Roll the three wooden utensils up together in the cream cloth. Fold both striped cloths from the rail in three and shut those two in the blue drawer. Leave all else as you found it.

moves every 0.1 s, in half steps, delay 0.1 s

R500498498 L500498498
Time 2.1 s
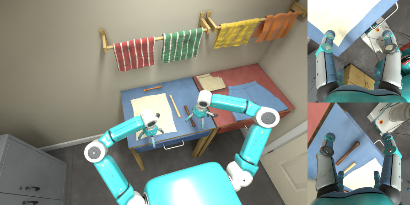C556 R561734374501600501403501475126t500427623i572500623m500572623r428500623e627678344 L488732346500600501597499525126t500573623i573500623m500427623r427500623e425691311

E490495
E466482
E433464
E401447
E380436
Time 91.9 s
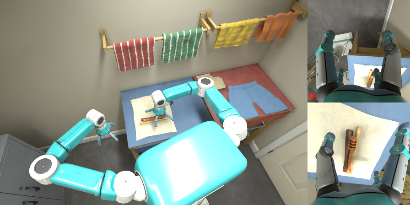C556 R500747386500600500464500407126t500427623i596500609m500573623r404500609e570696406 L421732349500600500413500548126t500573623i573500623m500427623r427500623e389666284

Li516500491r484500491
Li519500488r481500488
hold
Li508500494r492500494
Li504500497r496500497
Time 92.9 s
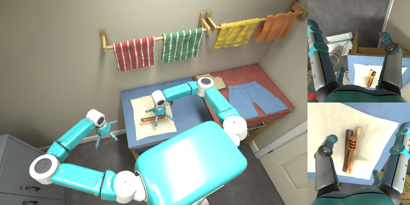C556 R501747385500600500465500406116t500435624i596500609m500565624r404500608e570696406 L421732349501600500413500549116t500565624i596500609m500435624r404500609e389666285

R511498494500492500500t500507500m500490500 L521504502500510500500t500493500m500511500
R514498493500492500500t500505500m500489500 L524506503500512500500t500495500m500511500
R515498491500492500500t500505500m500488500 L528508505500514500500t500495500m500511500
R515498491500492500500t500506500m500489500 L528508505500514500500t500494500m500511500
R515498491500490500500t500507500m500489500 L529508503500514500500t500493500m500511500
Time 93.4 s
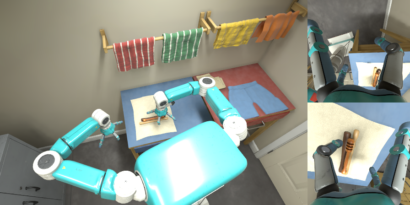C556 R504747384500600500472500404089t500446623i596500609m500549623r404500608e572696406 L427734350500600500419501558089t500554624i596500609m500451624r404500609e390667289

R515500491500490500500t500508500m500488500 L529510503502514501500t500492500m500512500
R515500491500492500500t500508500m500488500 L528510505500514500500t500492500m500512500
R515500491500492500500t500508500m500488500 L528510505500514500500t500492500m500512500
R514500493500490500500t500508500m500488500 L528510505500514500500t500492500m500512500
R515500491500490500500t500512500m500494500 L526510504500514500500t500488500m500506500
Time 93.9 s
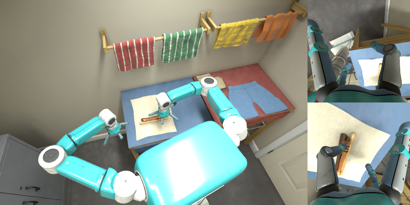C556 R507748382500600500480500402061t500458623i596500609m500533624r404500608e575696407 L435737352500600500427500568061t500542624i596500609m500468624r404500609e391669295

R515498491500492500500t500512500m500494500 L526510504500514500500t500487499m500505499
R513500490500492500500t500512500 L528510505500514500500
R512500492500490500500t500503499m500491498 L528510505500514500500t500496498m500509497
R514500493500490500500t500503500m500499500 L526510504501514498500t500497500m500501500
R515500491500490500500t500503500m500501500 L527512502501514498500t500496499m500505498
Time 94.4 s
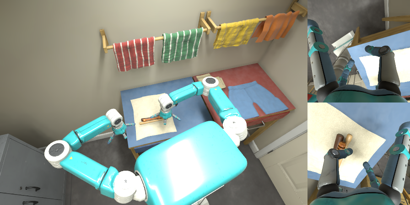C556 R511748380500600500489500401038t500472623i596500609m500523623r404500608e577696407 L442741353500600499437500577038t500528622i596500609m500477622r404500609e393672301

R513500490500492500500 L529512503502514501500t500490497i497500502m500512495r502500502
R513500490500492500500t500502500 L528510505502514501500t500501500i500500499m500500501r500500499
R513502490500490500500 L527510507500512500500t500496499i499500500m500505499r501500501
R513502490500490500500 L526512506500512500500t500503502i503500497m500491503r498500498
R513502490500490500500 L526512504500514500500m500493502e514504525
